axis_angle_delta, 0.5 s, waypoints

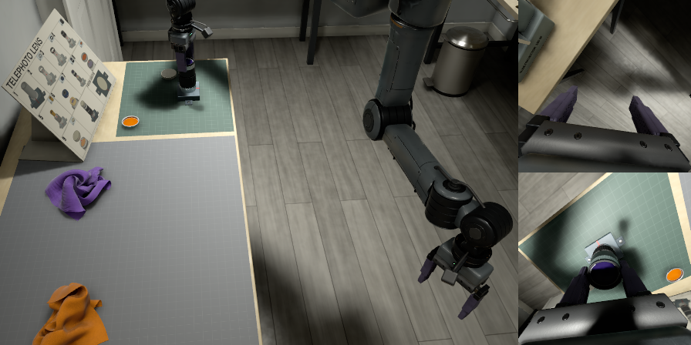R 294 -419 126, 0 0 -100, 69 73 0, 55. L 152 622 127, 12 4 -99, 12 -99 -3, 94. Base. Camera 773 876 1008, -36 -60 -71, -87 49 4

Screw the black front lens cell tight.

right position: 0.0 0.1 0.0; rotation: 0.00 0.00 -1.00 3.8; gripper: 6.5
left position: 0.0 0.0 0.1
base: 0.0 0.0 0.0
